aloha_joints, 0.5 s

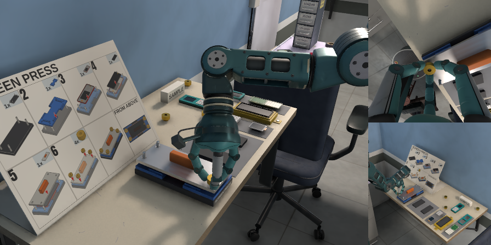R joints 1 25 64 39 -96 80, 501 57 903, -1 0 -100, 18 -98 0, 22, tips 0 -20 152, 17 10 152, -16 9 151. Torso joints 839. Base. Camera 468 688 1392, 14 -86 -49, -98 -18 3
[0.025, 0.429, 1.111, 0.681, -1.682, 1.396, 0.15, 0.000, -0.020, 0.152, 0.017, 0.010, 0.152, -0.016, 0.009, 0.151, 0.839, 0.000, 0.000, 0.000]

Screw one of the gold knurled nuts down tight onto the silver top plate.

[-0.054, 0.182, 1.487, 0.373, -1.072, 2.539, 0.05, 0.000, -0.013, 0.149, 0.008, 0.004, 0.148, -0.009, 0.005, 0.148, 0.839, 0.000, 0.000, 0.000]
